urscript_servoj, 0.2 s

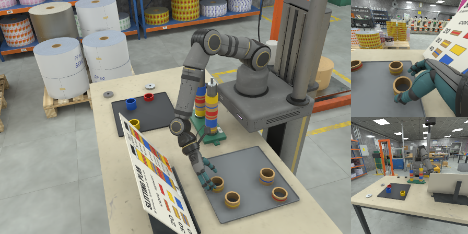R joints -7 57 18 94 63 42 -81, 394 318 829, -55 34 -76, 53 85 0, 64, tips 13 1 105, 18 77 105, 3 78 106. Torso joints 572. Base. Camera 740 984 1646, -25 -77 -59, -93 35 -5
servoj([-0.1210, 0.9991, 0.3216, 1.6453, 1.1071, 0.7308, -1.4224])
rq_move(52)
set_thumb([0.013, 0.001, 0.105])
set_index([0.018, 0.077, 0.105])
set_middle([0.003, 0.078, 0.106])
set_torso([0.572])
set_base([0.000, 0.000, 0.0000])

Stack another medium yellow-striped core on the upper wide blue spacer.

servoj([-0.1224, 1.0454, 0.3389, 1.6423, 1.1287, 0.6944, -1.4670])
rq_move(79)
set_thumb([0.013, 0.004, 0.105])
set_index([0.018, 0.072, 0.105])
set_middle([0.004, 0.073, 0.106])
